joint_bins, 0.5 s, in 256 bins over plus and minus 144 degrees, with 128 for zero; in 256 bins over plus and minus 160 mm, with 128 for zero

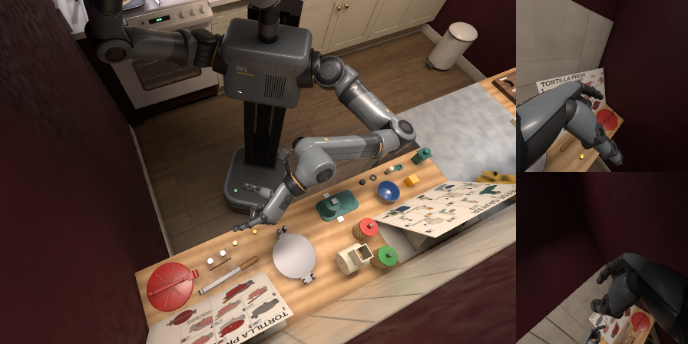R joints 106 63 -15 95 80 -102 103, 456 -148 839, 39 80 -46, 91 -41 5, 18, tips 17 22 124, 26 70 125, 6 44 75, -13 40 67. L joints 52 66 -37 123 70 -50 93, 587 41 377, -1 -81 -58, -99 -5 9, 71, tips 17 13 122, 29 -105 124, 6 -44 75, -13 -40 67. Torso joints 726. Base. Camera 822 97 1070, -45 -5 -89, -19 98 4

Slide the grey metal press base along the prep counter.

124 128 130 132 128 130 127 80 128 120 128 129 136 128 128 128 128 128 128 128 128 128 128 128 128 128 128 146 128 119 130 127 141 130 128 128 128 128 128 128 128 128 128 128
